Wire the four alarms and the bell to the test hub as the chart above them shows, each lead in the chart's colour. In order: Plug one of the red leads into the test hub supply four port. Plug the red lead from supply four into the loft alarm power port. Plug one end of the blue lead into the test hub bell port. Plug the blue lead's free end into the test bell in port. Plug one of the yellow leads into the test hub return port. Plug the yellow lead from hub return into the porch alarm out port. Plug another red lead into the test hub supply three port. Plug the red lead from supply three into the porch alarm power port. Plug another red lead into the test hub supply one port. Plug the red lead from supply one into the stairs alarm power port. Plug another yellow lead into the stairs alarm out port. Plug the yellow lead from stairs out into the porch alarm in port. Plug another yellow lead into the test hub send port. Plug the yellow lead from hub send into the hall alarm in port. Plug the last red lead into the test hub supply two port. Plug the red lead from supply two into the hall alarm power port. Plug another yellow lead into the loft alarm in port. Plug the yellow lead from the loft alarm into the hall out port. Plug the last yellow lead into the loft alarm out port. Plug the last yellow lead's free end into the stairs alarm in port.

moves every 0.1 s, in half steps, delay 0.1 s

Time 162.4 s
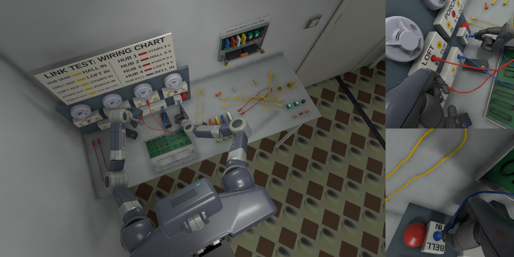C570 R471851412472501596475597492000t515535625i517552626m507545563r490542557l478542552e552781350 L415816375495598482471482406014t517473607i517433608m506457574r490460566l478461560e405785286

hold
hold
hold
R498498504
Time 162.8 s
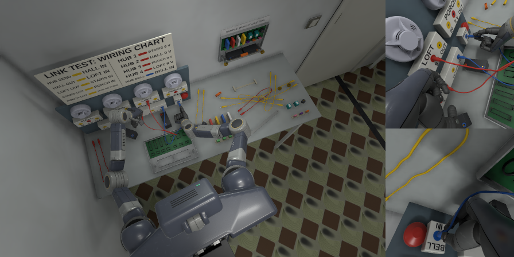C570 R471850412472501596475597492000t515535625i517552626m507545563r490542557l478542552e551781350 L415816375495598482471482406014t517473607i517433608m506457574r490460566l478461560e405785286

R498498508
R497498514
R495496518
R494496520
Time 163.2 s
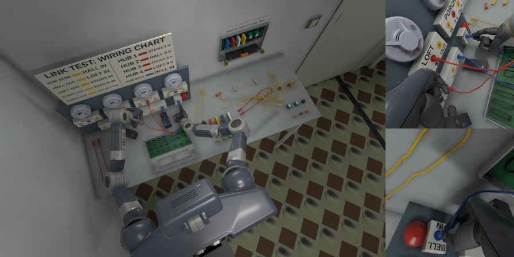C570 R470851413472501596475597492000t515535625i517552626m507545563r490542557l478542552e550781350 L415816374495598483471482406014t517473607i517433608m506457574r490460566l478461560e405784286

R495496522
R496496525
R496496525
hold
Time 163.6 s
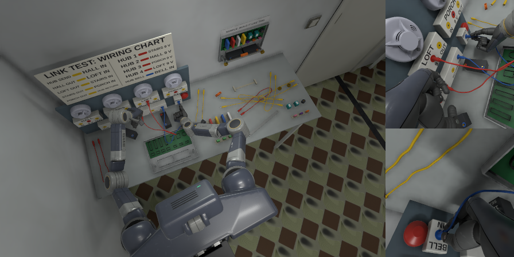C570 R469851415472501596475597491000t515534625i517551626m507545563r490542557l478542552e549781350 L415816374495598483471482406014t517473607i517433608m506457574r490460566l478461560e405784286

hold
Rm500500501l500499500
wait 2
R500496509
R502496501
R503498499
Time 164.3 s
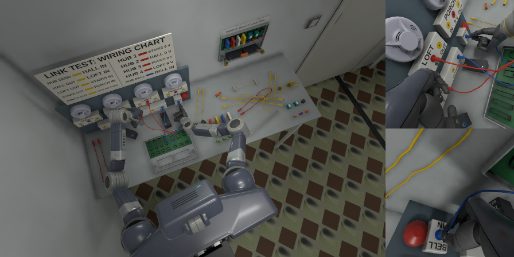C570 R470851415472501596475597492000t515534625i517551626m507545564r490542557l478541552e549781350 L415816375495598483471482406014t517473607i517433608m506457574r490460566l478461560e405784286

R502498496
R502496496
hold
hold
hold
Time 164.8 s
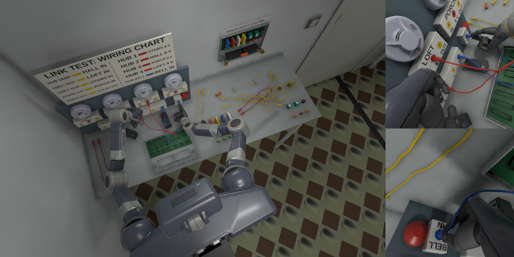C570 R470850414472501596476597492000t515534625i517551626m507545564r490542557l478541552e550781350 L414816375495598482471482406014t517473607i517433608m506457574r490460566l478461560e404785286

hold
Rr500501499
Rt500506498i500497499m500500502r500500501l501500501
Rt500497499i499509501m500500506r501497503l501498503
Rt500492499i498518501r500499505l500499504
Rt500490500i499516499m499500506r500499504
Rm499500502r500500503l500500502
